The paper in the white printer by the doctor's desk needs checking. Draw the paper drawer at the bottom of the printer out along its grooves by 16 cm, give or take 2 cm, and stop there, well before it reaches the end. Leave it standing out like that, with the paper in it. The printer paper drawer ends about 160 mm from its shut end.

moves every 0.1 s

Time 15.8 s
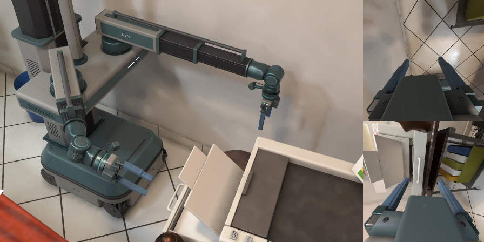C545 R478756434589528465474596510080e413738480 L590801550500600500452500412080e567738562

done
